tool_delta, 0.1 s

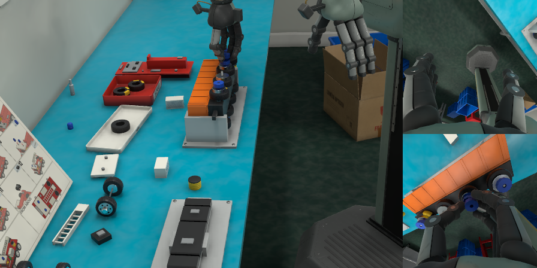R 19 637 1587, 0 100 -1, 55 1 84, 21, tips 0 -17 144, 23 11 145, 0 22 147, -23 12 145. L 236 489 1164, 0 100 0, -49 0 87, 126, tips 0 76 145, 23 -74 147, 0 -74 147, -23 -74 147. Base. Camera 808, -3 49 87, 100 7 0

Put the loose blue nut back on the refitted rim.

R500499489500500498485t500508497i500500500m500486496r500499500 B500500500
